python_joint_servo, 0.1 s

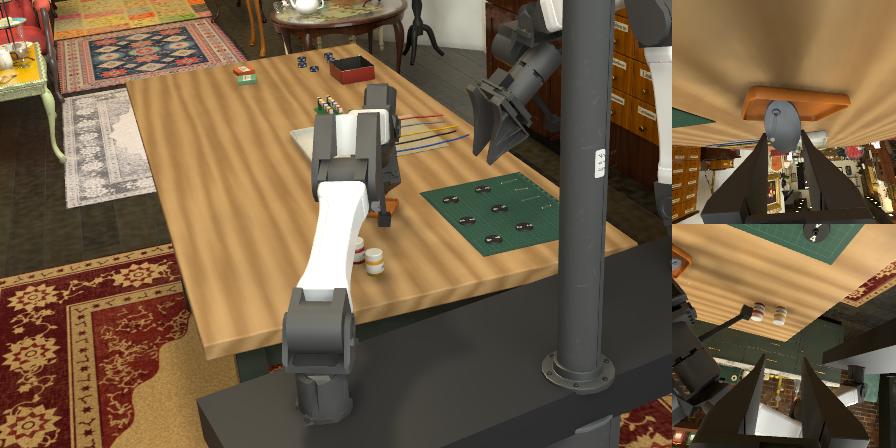R joints 4 12 100 60 40 -88, 405 -171 965, 3 77 -63, -99 -5 -11, 36. L joints 36 71 35 24 103 11, 629 -69 843, 73 -25 -63, 32 95 0, 33. Camera -771 611 1526, 83 -35 -43, -43 -90 -9
right.servo_j([0.074, 0.214, 1.750, 1.040, 0.691, -1.535])
right.gripper.move(0.036)
left.servo_j([0.620, 1.247, 0.608, 0.425, 1.797, 0.194])
left.gripper.move(0.033)

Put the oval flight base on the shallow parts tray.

left.servo_j([0.619, 1.287, 0.551, 0.432, 1.801, 0.187])
left.gripper.move(0.032)
